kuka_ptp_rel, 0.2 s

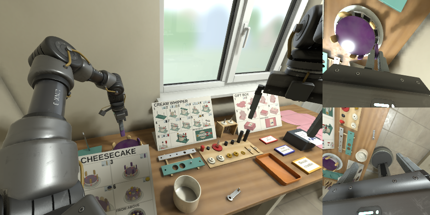R joints 150 -13 -144 73 -28 74 -170, 528 1 1168, 0 0 -100, 0 -100 0, 110. L joints -34 130 -7 91 -42 32 -87, 436 630 895, 0 0 -100, 37 93 0, 11. Torso joints 634. Base. Camera 120 59 1358, 67 57 -47, 64 -77 0

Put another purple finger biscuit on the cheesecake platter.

R: PTP_REL {A1 -0.11, A2 -0.08, A3 -0.08, A4 -0.17, A5 0.02, A6 0.07, A7 -0.03}
L: PTP_REL {A1 -3.13, A2 -1.22, A3 1.04, A4 -0.17, A5 1.65, A6 -2.08, A7 0.55}
L: GRIP(9.6)
